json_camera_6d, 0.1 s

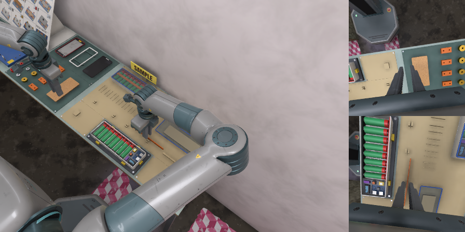R -116 76 1016, -10 53 84, 61 -63 47, 12. L -503 -108 1030, -9 53 84, -79 -55 26, 22. Base. Camera 949, 9 -53 -84
{"right": {"position": [-0.116, 0.076, 1.016], "rotation": [-0.784, -0.562, 0.264, 0.614, -0.634, 0.470], "gripper": 0.012}, "left": {"position": [-0.503, -0.108, 1.030], "rotation": [-0.600, 0.647, -0.471, -0.795, -0.550, 0.257], "gripper": 0.022}, "base": [0.000, 0.000, 0.000]}

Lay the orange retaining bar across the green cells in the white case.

{"right": {"position": [-0.115, 0.078, 1.019], "rotation": [-0.795, -0.549, 0.257, 0.600, -0.648, 0.469], "gripper": 0.012}, "left": {"position": [-0.503, -0.108, 1.030], "rotation": [-0.600, 0.647, -0.471, -0.795, -0.550, 0.257], "gripper": 0.022}, "base": [0.000, 0.000, 0.000]}
